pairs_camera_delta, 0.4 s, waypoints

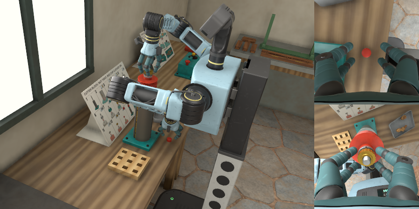R -38 -155 1282, -11 84 53, 60 -37 71, 35, tips 19 -26 131, 19 25 131, -19 25 131, -19 -26 131. L 69 147 1478, 2 56 83, 96 23 -18, 52, tips 19 35 131, 19 -34 131, -19 -34 131, -19 33 131. Base. Camera 954, 11 -84 -53

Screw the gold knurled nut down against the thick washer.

R: position x=+1 y=+1 z=+1 rotation rx=-2.0 ry=+15.2 rz=+9.5 grip=-33 thumb thumb_x=+0 thumb_y=+8 thumb_z=+0 index index_x=+0 index_y=-9 index_z=-1 middle middle_x=+0 middle_y=-7 middle_z=+0 ring ring_x=+0 ring_y=+10 ring_z=-1 | L: position x=+0 y=+0 z=+0 grip=-1 thumb thumb_x=+0 thumb_y=+0 thumb_z=+0 index index_x=+0 index_y=+0 index_z=+0 middle middle_x=+0 middle_y=+0 middle_z=+0 ring ring_x=+0 ring_y=+0 ring_z=+0 | base forward=+0 left=+0 turn_left=+0.0
